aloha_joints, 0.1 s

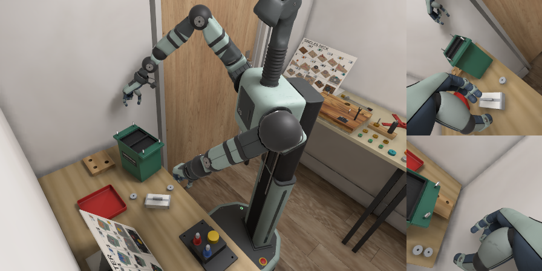R joints 146 8 -15 106 -14 -4 -15, 556 -293 261, -1 0 -100, 100 8 -1, 27, tips 13 12 104, 13 66 105, 5 37 62, -8 34 55. L joints 147 37 9 132 0 -4 -78, 396 163 200, 0 0 -100, -49 87 0, 29, tips 13 -18 104, 20 -60 105, 5 -60 105, -9 -33 56. Torso joints 830. Base. Camera 522 793 974, -21 -73 -65, -97 23 6
[2.561, 0.652, 0.157, 2.306, 0.001, -0.064, -1.356, 0.36, 0.013, -0.018, 0.104, 0.020, -0.060, 0.105, 0.005, -0.060, 0.105, -0.009, -0.033, 0.056, 2.545, 0.139, -0.268, 1.848, -0.251, -0.068, -0.267, 0.34, 0.013, 0.012, 0.104, 0.013, 0.066, 0.105, 0.005, 0.037, 0.062, -0.008, 0.034, 0.055, 0.830, 0.000, 0.000, 0.000]

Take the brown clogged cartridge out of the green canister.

[2.570, 0.532, 0.295, 2.254, 0.022, -0.089, -1.158, 0.22, 0.014, -0.031, 0.101, 0.019, -0.052, 0.103, 0.005, -0.053, 0.103, -0.009, -0.034, 0.055, 2.545, 0.140, -0.268, 1.848, -0.251, -0.068, -0.267, 0.34, 0.013, 0.011, 0.104, 0.013, 0.066, 0.105, 0.005, 0.036, 0.062, -0.009, 0.033, 0.056, 0.830, 0.000, 0.000, 0.000]
